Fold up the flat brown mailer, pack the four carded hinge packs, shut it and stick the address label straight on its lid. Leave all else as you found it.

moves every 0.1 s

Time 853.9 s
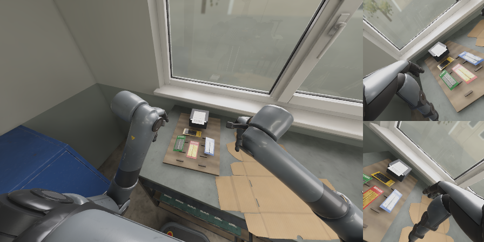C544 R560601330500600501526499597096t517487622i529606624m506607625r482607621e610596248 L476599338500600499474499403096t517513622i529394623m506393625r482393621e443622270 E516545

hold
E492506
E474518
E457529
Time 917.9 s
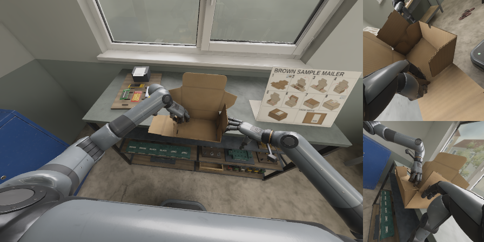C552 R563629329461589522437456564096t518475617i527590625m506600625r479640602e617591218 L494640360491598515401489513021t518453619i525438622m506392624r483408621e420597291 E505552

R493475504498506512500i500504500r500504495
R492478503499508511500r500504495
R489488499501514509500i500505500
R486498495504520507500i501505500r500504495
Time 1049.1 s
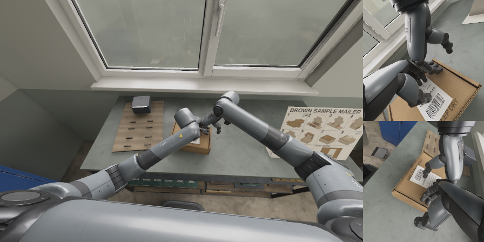C552 R544644344535593486410537524043t517517623i526576624m506576624r485577621e602590276 L520646343503599489456491411030t517476624i526429625m506430624r485430621e439616272 E505552

L496504475i500501500
Ri500503500m500503501 L496504475
Rr500500501 L495504475499500501500
L495504475
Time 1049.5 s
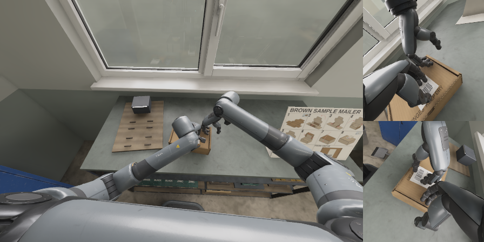C552 R544644344535593486410537524043t517517623i526576624m506576624r485577620e602590276 L519646333503599489456492411030t517476624i526430625m506430624r485430621e436618265 E505552

Ri500503501m500504502 L495504476
L495504477m500500502
L497504484
hold
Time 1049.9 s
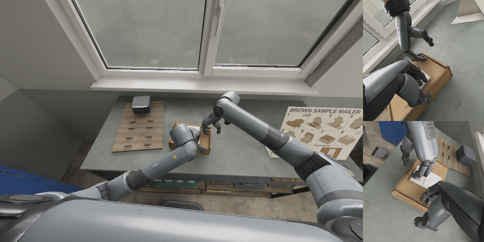C552 R544644344535593486410537524043t517517623i526576625m506576625r485577621e602590276 L517646325503599490456492410030t517476624i526430625m506430625r485430621e433620259 E505552

Ri500503500m500504501 L500504498
hold
R502502499t500498500i501506500m500507501r500502500 L499502499t500501500i500498500m500498500r500499500
R506483496500501501500t500493500i501512500m500513501r499508500 L493484501499502500500t500507500i501493500m500491500r499493500
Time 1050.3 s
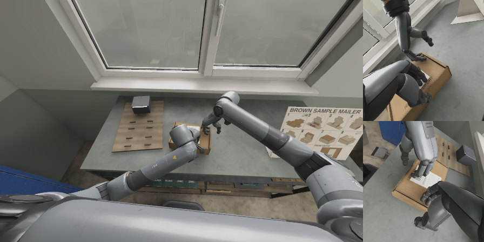C552 R545643344535593486410537524044t517516623i526577625m506577624r485577621e602590276 L517646325503599489456491411030t517476624i526430625m506430625r485429621e433620259 E505552

R511462492502503504500t500492500i501513500m500515500 L484463505500506500500t500513500i501488500m500488500r499488500
R521457483506508510500i501505500m500506499 L469461512502515499500t500514500i501487500m500486499r499488500
R531465471509513516500i500499500m500499499 L453474517502524500500m500492499r499491500
R536471465511515519500m500495500e538493422 L445482520503528500500
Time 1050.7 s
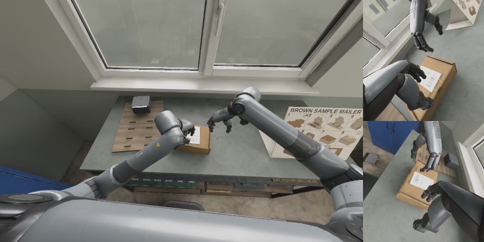C552 R553628337520598491409522536063t517509623i527587625m506589624r484585621e615586261 L504633329501600491438493422057t517490624i527417625m506416625r484417621e422615262 E505552

R534474465511514519500e528491418 L445483521503529499500
R523483476508510512500i500499500 L444484523503529499500
R509493491i500499500 L444484524503529499500
L442485526503530499500e473474510
